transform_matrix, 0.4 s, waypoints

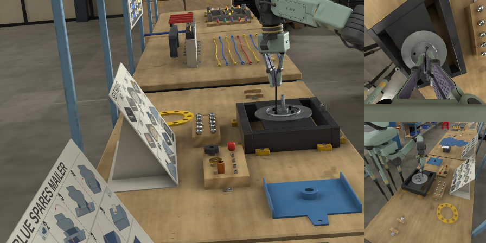R 562 -8 180, -3 0 -100, 88 -47 -3, 4. Base. Camera 797 1758 614, 4 -96 -29, -100 -1 -9
matrix: 0.465 0.885 -0.031 0.562 0.885 -0.465 -0.002 -0.008 -0.016 -0.026 -1.000 0.180; gripper: 0.004
base: 0.000 0.000 0.000

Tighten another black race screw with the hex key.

matrix: 0.840 0.542 -0.030 0.561 0.543 -0.840 0.011 -0.006 -0.019 -0.026 -0.999 0.178; gripper: 0.000
